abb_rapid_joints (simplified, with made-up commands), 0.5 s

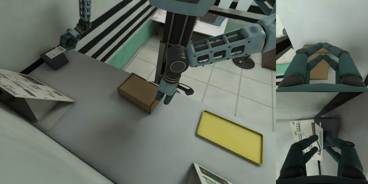R joints 35 79 -119 62 -83 -63 18, 352 -651 82, 94 -15 -30, -30 5 -95, 18, tips 18 -17 131, 19 17 131, -19 18 131, -19 -19 131. L joints 91 35 -114 99 -96 66 59, 462 129 148, 3 0 -100, 99 -13 3, 0, tips 19 8 131, 19 -5 131, -19 -3 130, -19 10 131. Torso joints 863. Base. Camera 793 179 653, -50 -28 -82, -48 88 -1
T_ROB_R: MoveAbsJ [34.7,78.5,-119.5,62.5,-83.1,-63.4,18.1], v10, fine, tool0;
T_ROB_R: g_MoveTo 18.1;
T_ROB_R: Set_thumb [18.4,-16.8,131.2];
T_ROB_R: Set_index [18.6,17.5,131.1];
T_ROB_R: Set_middle [-18.6,18.1,130.9];
T_ROB_R: Set_ring [-18.6,-19.3,130.7];
T_ROB_L: MoveAbsJ [90.6,34.8,-114.1,99.4,-95.7,65.7,58.8], v10, fine, tool0;
T_ROB_L: g_MoveTo 0.0;
T_ROB_L: Set_thumb [18.7,8.4,130.6];
T_ROB_L: Set_index [18.6,-4.6,130.9];
T_ROB_L: Set_middle [-18.6,-3.4,130.2];
T_ROB_L: Set_ring [-18.6,9.8,130.7];
Set_torso [862.9];
Set_base [0.0,0.0,0.0];

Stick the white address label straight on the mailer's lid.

T_ROB_R: MoveAbsJ [35.0,77.3,-119.0,60.6,-83.1,-62.2,18.8], v20, fine, tool0;
T_ROB_R: g_MoveTo 0.4;
T_ROB_R: Set_thumb [18.3,-7.2,131.2];
T_ROB_R: Set_index [18.6,8.2,131.1];
T_ROB_R: Set_middle [-18.6,9.2,130.9];
T_ROB_R: Set_ring [-18.6,-11.9,130.6];
T_ROB_L: Set_thumb [18.7,7.2,129.7];
T_ROB_L: Set_index [18.6,-0.8,129.2];
T_ROB_L: Set_middle [-18.6,0.4,129.2];
T_ROB_L: Set_ring [-18.6,6.7,129.6];
Set_base [-0.1,-0.1,0.0];
